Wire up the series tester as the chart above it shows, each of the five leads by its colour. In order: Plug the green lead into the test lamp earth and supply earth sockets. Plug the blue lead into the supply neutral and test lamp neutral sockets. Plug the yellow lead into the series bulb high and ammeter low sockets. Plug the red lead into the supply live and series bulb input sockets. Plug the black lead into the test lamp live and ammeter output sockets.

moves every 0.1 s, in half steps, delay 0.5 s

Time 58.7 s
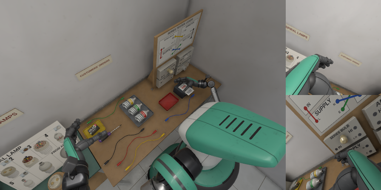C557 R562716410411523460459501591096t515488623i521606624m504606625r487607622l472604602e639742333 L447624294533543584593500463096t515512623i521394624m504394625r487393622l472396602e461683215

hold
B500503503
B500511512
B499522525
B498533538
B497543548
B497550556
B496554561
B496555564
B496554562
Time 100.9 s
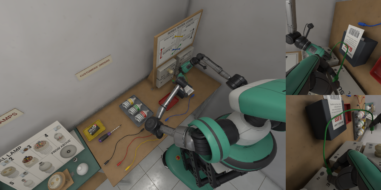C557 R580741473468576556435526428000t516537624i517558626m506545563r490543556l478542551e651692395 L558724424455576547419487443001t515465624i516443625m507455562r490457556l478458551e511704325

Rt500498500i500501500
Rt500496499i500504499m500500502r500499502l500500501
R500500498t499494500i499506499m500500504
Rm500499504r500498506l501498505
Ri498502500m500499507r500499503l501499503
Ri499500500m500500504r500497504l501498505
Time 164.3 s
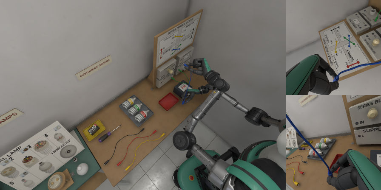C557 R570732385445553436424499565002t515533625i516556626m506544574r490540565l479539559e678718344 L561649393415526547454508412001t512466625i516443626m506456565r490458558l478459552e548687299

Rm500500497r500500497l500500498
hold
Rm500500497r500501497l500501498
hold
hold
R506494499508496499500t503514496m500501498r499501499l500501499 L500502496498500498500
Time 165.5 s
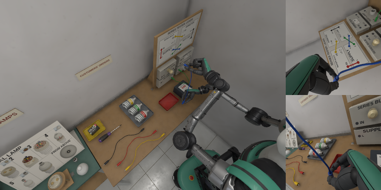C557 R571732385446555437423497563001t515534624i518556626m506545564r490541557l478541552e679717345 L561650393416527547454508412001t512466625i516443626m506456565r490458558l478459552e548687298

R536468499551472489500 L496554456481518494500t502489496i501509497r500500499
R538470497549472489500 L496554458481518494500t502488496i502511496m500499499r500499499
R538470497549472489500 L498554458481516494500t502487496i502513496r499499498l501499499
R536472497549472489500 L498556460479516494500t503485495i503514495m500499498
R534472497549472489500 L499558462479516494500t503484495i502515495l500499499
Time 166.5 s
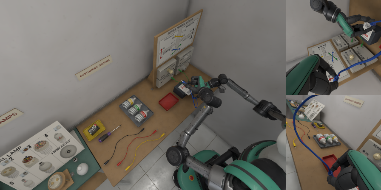C557 R589719387478597486403480513001t515534624i517557626m506545563r490543556l478542551e692708355 L560673376432547556433490427001t511465624i517443626m506455563r490457556l478458551e538699279

R529478491549472489500 L502562474484516495500m500501502
R529480491549472489500 L500560474484514495500t502492498i502509497
R529482491549472489500t504514495 L500558474484512495500
R531484491549474489500 L502550478486512495500
R530484493547474490500 L503540484490510497500
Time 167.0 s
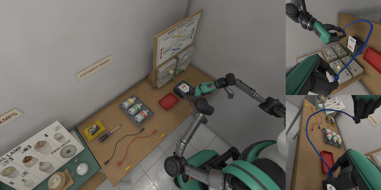C557 R598714387486596524402490483001t516534624i517557626m506545563r490543556l478542551e700704357 L561689368441558557423484438001t512465624i516442626m506455563r489457556l478458551e536704268

R524488494535480493500t502513496i502485494 L501526488494506497500
R516490497524486494500 L499516492496504498500
R508494497512494497500 L500508496
L500504500498500500500
R500500500
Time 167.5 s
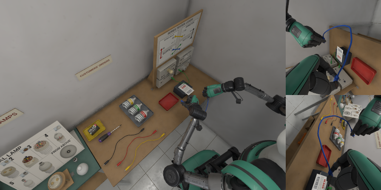C557 R605709386484579560409511460001t518535624i517557626m506545563r490543556l478542551e710699357 L561703362451567555416480450001t512465625i517442626m506456565r490457557l478459552e534706260

R500500500500500500500t500513495
hold
hold
hold
Re487526489 L500498500
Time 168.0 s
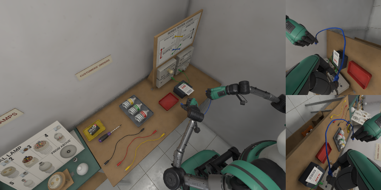C557 R608707385481569570413521455001t518534624i517557626m506545563r490543556l478542551e713698356 L561707360453569555415479452001t512465625i517442626m506456565r490457557l478459552e534706258

Re470554477
Re457572466
R500500500e448572461
Re442568455
R500500500e437564452
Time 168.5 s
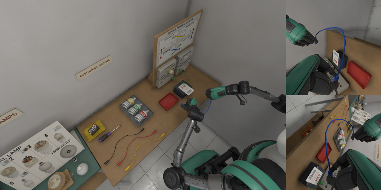C557 R608707385481569570413521455002t517534624i517557626m506545563r490543556l478542551e712699356 L562707360452569554415479452001t512465625i517442626m506456565r490457557l478459552e534706258

Re433558448
Re429552446
R502500500e427544444
Re446528459
hold
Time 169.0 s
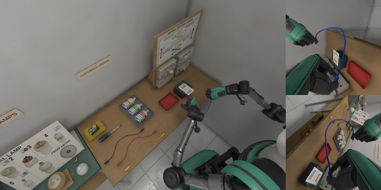C557 R608707386480569569413520455002t517534624i517557626m506545563r490543556l478542551e700716346 L561706360452569554415479452001t512465625i517442626m506456565r490457557l478459552e534706259

Rt499513496
hold
hold
hold
hold
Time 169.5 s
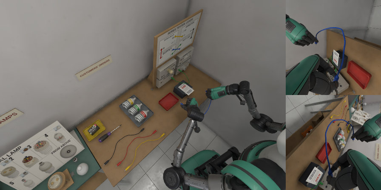C557 R608707386480569570413521455002t517534624i517557626m506545563r490543556l478542551e686726335 L561707360452569554415479452001t512465625i517442626m506456565r490457557l478459552e534706259

B501500500
Rt502514496 B506498499
B513496498
B521493497
B528491497
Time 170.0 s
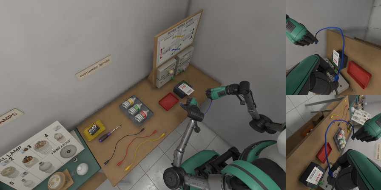C557 R608707386481569570413521455002t515534624i517556626m506545563r490543556l478542551e686725335 L561707360452569554415479452001t512465625i517442626m506456565r490457557l478459552e534706258

B533489496
B537488496
B540487495
B542486495
B543486495
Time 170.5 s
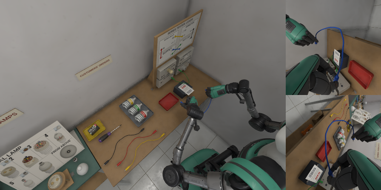C557 R607706391481569570413521456001t515534624i517557626m506545563r490543556l478542551e685725342 L561706366453569555414479452001t512465625i517442626m506456565r490457557l478459552e533706267

B542486495
B540487495
Rt503513496 B536488495
B532490496
B526492497
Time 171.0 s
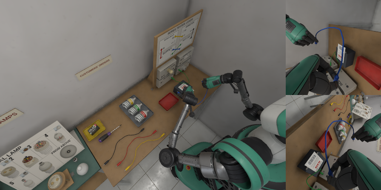C557 R606707412482569570412521457001t515534624i517557626m506545563r490543556l478542551e683725362 L559706388454569555414479454001t512465625i517442626m506456565r490457557l478459552e529706289

B519494498
B512496498
hold
hold
hold
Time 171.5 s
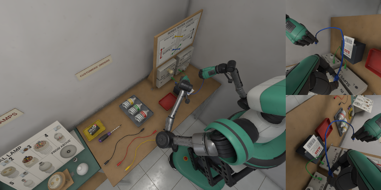C557 R605707432483569570411521459002t516534624i517556626m506545563r490543556l478542551e681725380 L558707409455569556413479455001t512465625i517442626m506456565r490457557l478459552e526706309

hold
hold
hold
hold
hold
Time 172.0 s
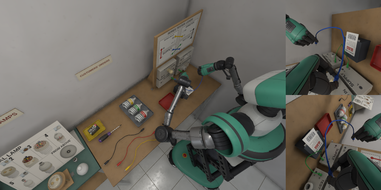C557 R605707437483569571411521459002t516534624i517556626m506545563r490543556l478542551e681725383 L558706413455569556413479456001t512465625i517442626m506456565r490457557l478459552e526706312

L502500500
R500502504 L505510510500498500500
R503506512500498500500 L512522525500494500500
R504514526498494498500 L522542548500490502500
R507518537496490498500 L532560567500486502500
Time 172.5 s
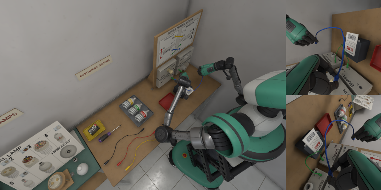C557 R605707437483569571411521459002t516534624i517556626m506545563r490543556l478542551e681725383 L557707413455569556413479456001t512465625i517442626m506456565r490457557l478459552e526706312

R509526551496488498500 L539574579502484502500t502491497
R509530559496488498500 L542576583502482502500t503489497i501510497m500500499
R510532561496486498500 L542576583502482502500t503488496i501512496r500500499
R510532561496486498500 L540576583502482502500t502486495i501513495m500499498l500499499
R512534561496486498500 L534576581502484502500t503485495i502515495
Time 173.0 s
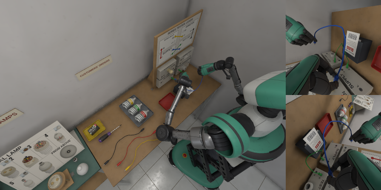C557 R605708440482569570412521456002t516534624i517556626m506545563r490543556l478542551e682725384 L560712419452569554415478452001t512465625i517442626m506456565r490457557l478459552e531709319

R512532561496486498500 L525570578502486502500t503484495i503516494
R509528555496486498500e490480523 L502554566502490502500
R506522546496490498500e486482521 L483540552
R503514530498492498500 L475524532
R501508516 L480514520
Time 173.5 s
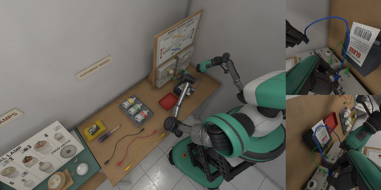C557 R607716454476572565418521446002t516534624i517556626m506545563r490543556l478542551e683721389 L570731440443568546424478439001t512464624i516443626m506455563r490457557l478458551e546714333

R501502506 L491504509t504486495i501513495
R502500502 Lt503490497i500509497
L500500500t503492498i499507498
Lm500501501r500500501l501501501
Li501509497m500501502
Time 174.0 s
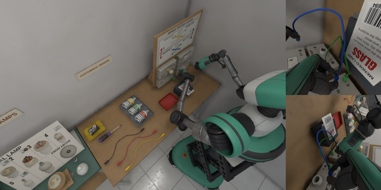C557 R609722466471575560424520438002t516534624i517556626m506545563r490543556l478542551e681717394 L568742453439567543428477435000t512464624i518443626m506455563r490457556l478458551e552713340

R500500500
L500500500
L496500502500504502500
L493502507502506502500
L489502511502506502500
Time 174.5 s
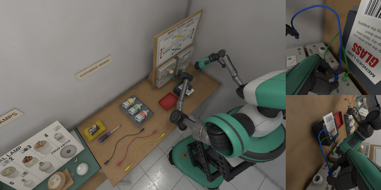C557 R609722466471575560424520438002t516534624i517556626m506545563r490543556l478542551e681717394 L568743454440567543428477435001t513465624i516442626m506455563r490457557l478459552e552713340

L489502513502504500500
L491500511
L495500507500502500500
hold
Lt500489497i501509497
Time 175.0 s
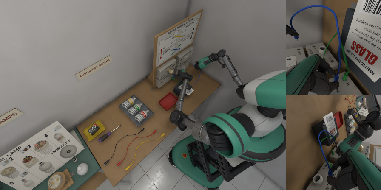C557 R609723466471575560424520438002t516534624i517556626m506545563r490543556l478542551e681717394 L567744455440566545426477436001t513465625i516442626m506456565r490457557l478459552e551712340

Lt500488496i502511496m500500499
Lt500487496i502512496r500500499l500499499
Lt500485495i502515495m500499498
L496500502t501483494i502516494
Lr500499499
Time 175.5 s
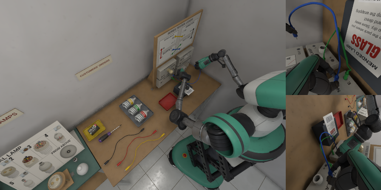C557 R609722466471575560424520438002t516534624i517556626m506545563r490543556l478542551e681717394 L566744456441566547425477438001t513465625i516443626m506456565r490457557l478459552e551711341

L494500505
L492500505
L492500505
L493500507
hold
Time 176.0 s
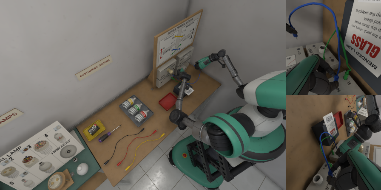C557 R609722466471575560424520438002t516534624i517556626m506545563r490543556l478542551e681717394 L565744456441566547425477438001t512464624i516443626m506455563r490457556l478458551e551711341

hold
hold
hold
hold
Lt500492498i501508498
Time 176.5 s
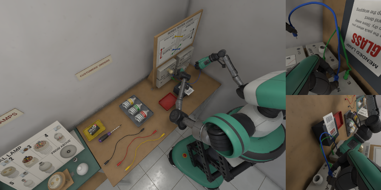C557 R609722466471575560424520438002t516534624i517556626m506545563r490543556l478542551e681717394 L565744457441566547425477438001t513464624i516443626m506455563r490457556l478458551e551711342

Lt501500500i500501500
Lt500501500i500499500
Lt500502500i500499500
Li500498499
Lt500502499i500498499
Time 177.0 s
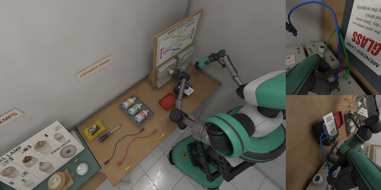C557 R609722466471575560424520438002t516534624i517556626m506545563r490543556l478542551e681717394 L565744457441566547425477438001t512464624i516443626m506455563r490457556l478458551e551711342

Lt501505500i499494499m500502503r500502503l501502502
Lt501504500i499495500m500501504r500501503l500501503
Lt502502500i500497500m500501507r500502506l501502506
Lr500501504l500500504
L502500498i500501500m500500503l500500502
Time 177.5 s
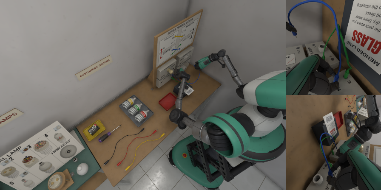C557 R609723466471575560424520438002t516534624i517556626m506545563r490543556l478542551e681717394 L564744458441566547425477438005t513467625i516440626m506455563r490457556l478458551e551711342

L503500494m500500502r500500502l500500502
L507498489m500500502r500500502
L512494483498498498500m500500502r500500502
L518492474m500500502r500500502l501500501
L523490468496498496500m500500502
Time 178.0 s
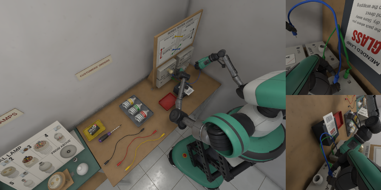C557 R609723466471575560424520438002t516534624i517556626m506545563r490543556l478542551e681717394 L564744458441566547425477438010t515470624i516435625m506456570r490459562l478460557e551711342

L517494466496498496500m500500502
L503498472493498495500r500501501l500501501
L490504479
L485508485498498498500
L487510491
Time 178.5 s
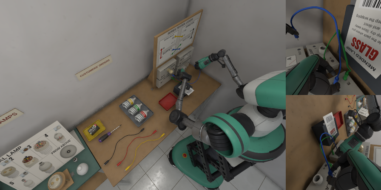C557 R609723466471575560424520438002t516534624i517556626m506545563r490543556l478542551e681717394 L567743453441567546425477437009t515470624i515436626m507457573r490459565l479460559e550713339

L492506497
hold
Li500502499
hold
Li500503499
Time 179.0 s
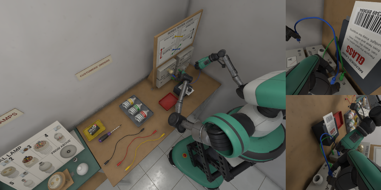C557 R609723466471575560424520438002t516534624i517556626m506545563r490543556l478542551e681717394 L567743448443570543426477437010t515470624i515435626m507457574r490460566l479461560e548714336

hold
L498500498
L494498499
L492498499i500504500
L492498503
L495496509
L495496514
L494496519i500504499
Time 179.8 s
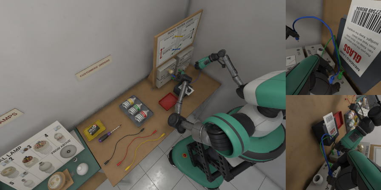C557 R609723466471575560424520438002t516534624i517556626m506545563r490543556l478542551e681717394 L566744447443570543426477437010t515470624i515435625m507457574r490460566l479461560e548714335

L490494519
L484494518i499499500
L480494518i499495501
L480496518i498493502
L480498518i498491503
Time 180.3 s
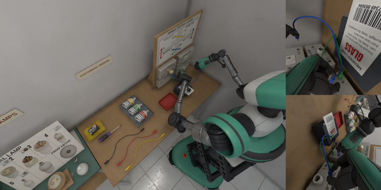C557 R609722466471575560424520438002t516534624i517556626m506545563r490543556l478542551e681717394 L566743449443570542426477437007t515470624i516440625m507457574r490460566l479461560e549713337

L479500516i497488504
L477500514i496486504
L475502512i496484504
L473500513i495483504
L473498513i495482504
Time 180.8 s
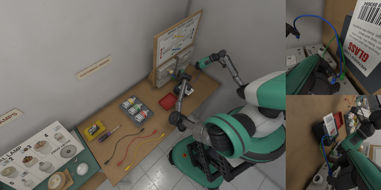C557 R609722466471575560424520438002t516534624i517556626m506545563r490543556l478542551e681717394 L567743450443571542425477438005t515470624i517445622m507457574r490460566l479461560e549712339

L475496514i494482504
L479498516i494483503
Li495485502
Li497497499
Li500507499
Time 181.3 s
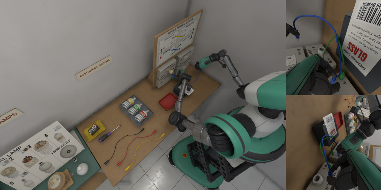C557 R609722466471575560424520438002t516534624i517556626m506545563r490543556l478542551e681717394 L566743450444571542425477438007t515470624i516441624m507457574r490460566l479461560e549712338

L504494498500500500500i500510498
Li501511498
Li501510498
Li501510498
Li501510498
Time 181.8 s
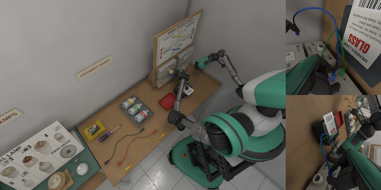C557 R608723467471575560424520438002t516534624i517556626m506545563r490543556l478542551e681717394 L563743452443570542426477437015t515471624i513424627m507457574r490460566l479461560e549712339

L501498494i501511498
L507498487i501511498
L514498479i501511497
L516502478i501510497
L513504487i501507498
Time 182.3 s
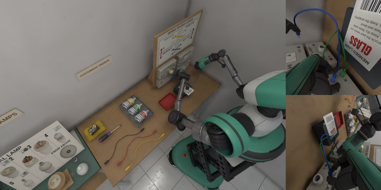C557 R609723467471575560424520438002t516534624i517556626m506545563r490543556l478542551e681717394 L564742452443570542426477437012t515471624i514431626m507457574r490460566l479461560e549712339

L506506495
L496508496i499501500
L491508495i499498501
L492506497i499497501
Li499497501
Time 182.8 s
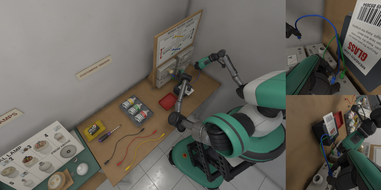C557 R609722466471575560424520438002t516534624i517556626m506545563r490543556l478542551e681717394 L567742449443570542426477437006t515471624i516442624m507457574r490460566l479461560e549713337

Li499497501
Li499497501
Li499497501
Li499497500
Li499497500
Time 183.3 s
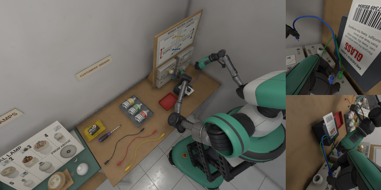C557 R609722466471575560424520438002t516534624i517556626m506545563r490543556l478542551e681717394 L566743448443570542426477437007t515470624i516440625m507457574r490460566l479461560e548714336

L496498504i499496500
L497498508i499496501
L497496510
L497496510
L495496512
L493496513i498496501
L489494513
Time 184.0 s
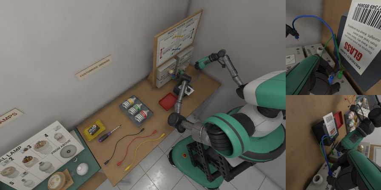C557 R609722466471575560424520438002t516534624i517556626m506545563r490543556l478542551e681717394 L566744449443571542426477437009t515470624i515437625m507457574r490460566l479461560e548713337

L487494515
L487492515
L487494515i497494501
Li497493501
L489496515i496492501
